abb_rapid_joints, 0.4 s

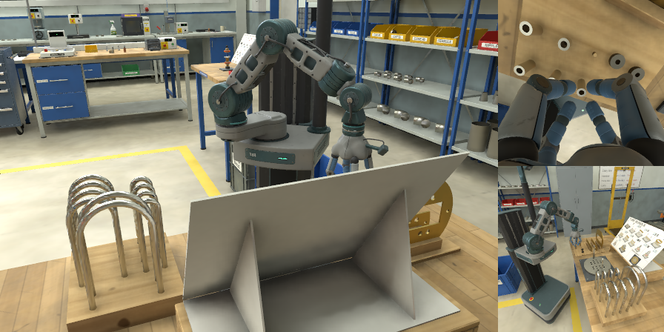R joints 28 -106 34 95 0 51 148, 296 335 64, 0 0 -100, 33 -94 0, 29, tips 0 -23 158, 25 0 157, 0 24 158, -24 0 158. Torso joints 578. Base. Camera 1393 470 561, -86 -35 -37, -37 93 -2
MoveAbsJ [28.3,-106.1,33.9,94.6,0.1,51.4,148.2], vmax, fine, tool0;
g_MoveTo 28.6;
Set_thumb [0.0,-23.3,157.7];
Set_index [24.7,0.0,157.3];
Set_middle [0.0,24.3,157.6];
Set_ring [-24.3,0.0,157.6];
Set_torso [578.2];
Set_base [0.0,0.0,0.0];

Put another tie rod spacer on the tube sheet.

MoveAbsJ [28.1,-105.8,36.6,95.2,0.1,48.2,148.1], vmax, fine, tool0;
g_MoveTo 10.2;
Set_thumb [0.0,-14.1,156.7];
Set_index [15.8,0.0,156.2];
Set_middle [0.0,14.3,156.6];
Set_ring [-14.4,0.0,156.6];
